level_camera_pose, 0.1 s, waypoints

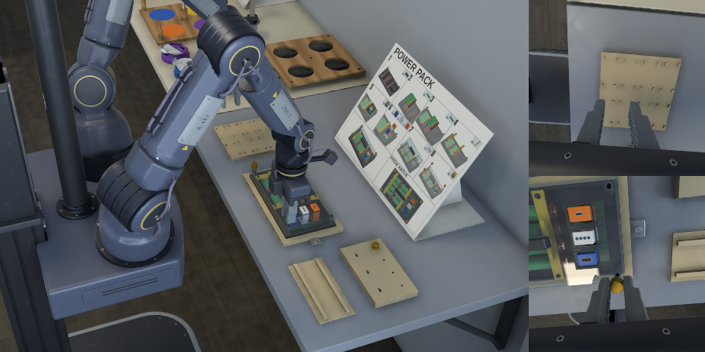R 73 1095 1231, 0 100 0, 36 0 -93, 15. L -70 1052 1616, 0 100 0, 93 0 36, 28. Base. Camera 1169, 1 63 78, 100 -2 0
R518774558500600500536500407015 L483763654500600500593500536028 B500500500

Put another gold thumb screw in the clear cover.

R518775558500600500536500407000 L483763654500600500594500535028 B501499500
